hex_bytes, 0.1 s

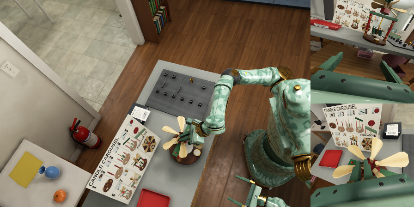R -75 1019 327, -75 66 -4, 0 5 100, 10. L 165 1247 111, -87 17 46, 46 -4 89, 110. Base. Camera 1263, -18 87 46, 98 20 0

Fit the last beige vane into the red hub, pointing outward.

7F8805802800800800FFF800800800800800800000800800800
